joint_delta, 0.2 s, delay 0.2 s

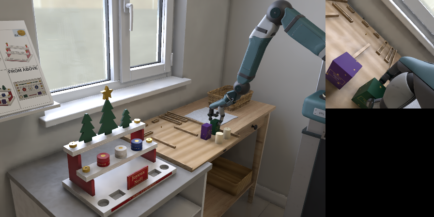R joints 88 49 118 -23 0, 96 -510 872, -1 1 -100, 5 -100 -1, 18, tips 16 23 124, 15 68 125, 7 44 70. Torso joints 740. Base. Camera 1269 222 1439, -68 -64 -35, -70 72 3

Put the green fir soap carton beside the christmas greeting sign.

R500482508510500485t501514497i502487497m500500495 B500500500
